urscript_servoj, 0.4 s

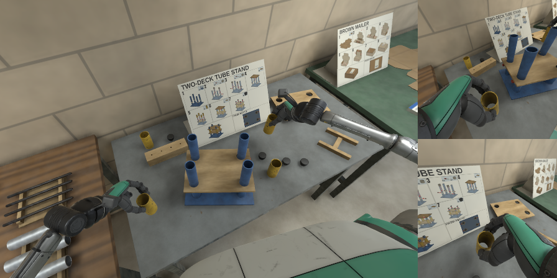R joints 87 87 -82 110 -124 56 -84, 556 -419 171, 34 33 -88, 62 -78 -5, 35, tips 15 20 124, 24 70 125, 6 71 125, -10 43 56, -22 42 51. L joints 85 73 -80 119 93 -48 33, 471 147 167, -22 -42 -88, -94 34 7, 35, tips 15 -21 124, 24 -72 126, 7 -72 125, -10 -43 56, -22 -42 51. Torso joints 214. Base. Camera 164 43 770, 56 -25 -79, -45 -89 -4
servoj([1.5142, 1.5182, -1.4261, 1.9187, -2.1673, 0.9712, -1.4691]) # right
rq_move(161) # right
set_thumb([0.015, 0.020, 0.124]) # right
set_index([0.024, 0.070, 0.125]) # right
set_middle([0.006, 0.071, 0.125]) # right
set_ring([-0.010, 0.043, 0.056]) # right
set_little([-0.022, 0.042, 0.051]) # right
servoj([1.4854, 1.2692, -1.3921, 2.0699, 1.6211, -0.8312, 0.5704]) # left
rq_move(161) # left
set_thumb([0.015, -0.021, 0.124]) # left
set_index([0.024, -0.072, 0.126]) # left
set_middle([0.007, -0.072, 0.125]) # left
set_ring([-0.010, -0.043, 0.056]) # left
set_little([-0.022, -0.042, 0.051]) # left
set_torso([0.214])
set_base([0.000, 0.000, 0.0000])

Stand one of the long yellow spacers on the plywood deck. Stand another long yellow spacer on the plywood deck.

servoj([1.6226, 1.5445, -1.3017, 2.0489, -1.8304, 1.0367, -1.8790]) # right
rq_move(200) # right
set_thumb([0.018, 0.041, 0.120]) # right
set_index([0.023, 0.061, 0.123]) # right
set_middle([0.006, 0.062, 0.122]) # right
set_ring([-0.011, 0.043, 0.056]) # right
set_little([-0.021, 0.042, 0.051]) # right
servoj([1.6594, 0.9537, -1.3787, 1.9551, 1.4547, -0.9759, 0.9681]) # left
rq_move(200) # left
set_thumb([0.017, -0.041, 0.120]) # left
set_index([0.023, -0.061, 0.123]) # left
set_middle([0.006, -0.062, 0.122]) # left
set_little([-0.021, -0.042, 0.051]) # left
